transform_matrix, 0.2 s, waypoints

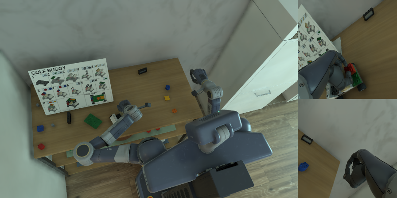R 521 -208 151, 50 0 -87, 86 9 50, 0, tips 17 40 105, 20 51 107, 7 44 67, -10 42 60, -22 40 55. L 427 238 53, 0 1 -100, -98 -20 0, 8, tips 18 -30 107, 18 -62 108, 6 -45 66, -10 -42 58, -22 -41 53. Base. Camera -117 363 1268, 43 -20 -88, -28 -96 9
right matrix: -0.073 0.862 0.501 0.521 0.996 0.086 -0.002 -0.208 -0.045 0.499 -0.866 0.151; gripper: 0.000; thumb: 0.017 0.040 0.105; index: 0.020 0.051 0.107; middle: 0.007 0.044 0.067; ring: -0.010 0.042 0.060; little: -0.022 0.040 0.055
left matrix: 0.204 -0.979 0.000 0.427 -0.979 -0.204 0.010 0.238 -0.010 -0.002 -1.000 0.053; gripper: 0.008; thumb: 0.018 -0.030 0.107; index: 0.018 -0.062 0.108; middle: 0.006 -0.045 0.066; ring: -0.010 -0.042 0.058; little: -0.022 -0.041 0.053
base: 0.000 0.000 0.000

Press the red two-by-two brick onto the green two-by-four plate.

right matrix: -0.073 0.862 0.501 0.520 0.996 0.086 -0.002 -0.207 -0.045 0.499 -0.865 0.151; thumb: 0.018 0.041 0.104; index: 0.020 0.050 0.106; little: -0.021 0.040 0.054
left matrix: 0.206 -0.979 -0.001 0.427 -0.979 -0.205 0.011 0.238 -0.011 -0.002 -1.000 0.053; gripper: 0.000; thumb: 0.018 -0.033 0.105; index: 0.019 -0.059 0.107; middle: 0.006 -0.044 0.067; ring: -0.010 -0.042 0.059; little: -0.021 -0.040 0.054
